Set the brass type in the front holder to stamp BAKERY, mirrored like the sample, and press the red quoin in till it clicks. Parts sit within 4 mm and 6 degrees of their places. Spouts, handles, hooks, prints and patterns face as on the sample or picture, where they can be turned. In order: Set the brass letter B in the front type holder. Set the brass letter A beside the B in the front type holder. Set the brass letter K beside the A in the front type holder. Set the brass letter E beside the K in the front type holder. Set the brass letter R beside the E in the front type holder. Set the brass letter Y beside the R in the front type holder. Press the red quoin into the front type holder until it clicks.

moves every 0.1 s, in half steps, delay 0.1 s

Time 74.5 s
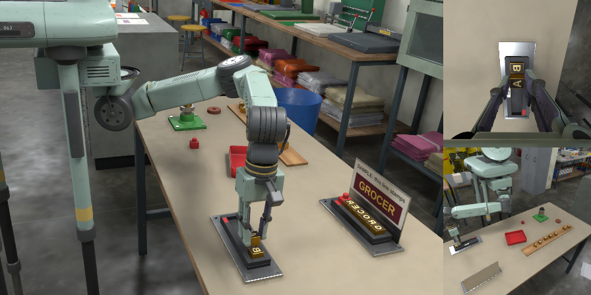C525 R524630438500600500405499468028e515572528

hold
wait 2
R499502502
R497504505
R499508504
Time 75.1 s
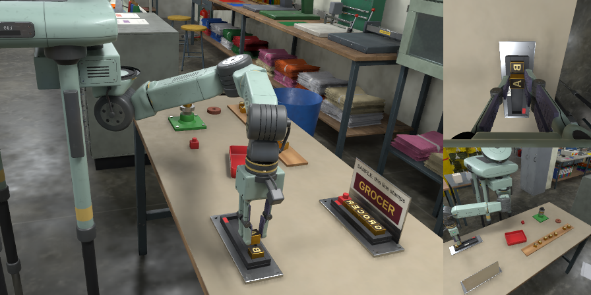C525 R524630439500600500405500468028e515572529

R501514502
R500514500
R500512500
R498510499
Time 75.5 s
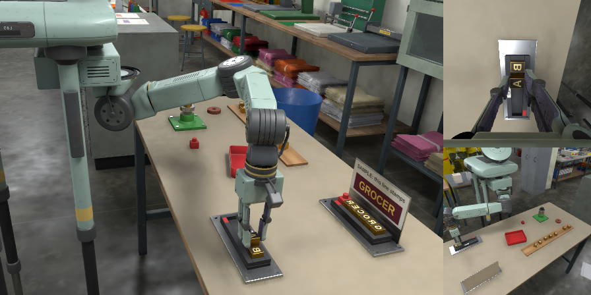C525 R524632439500600500405499467028e516573529

R498510499
R498510499
R499510498
R501510498
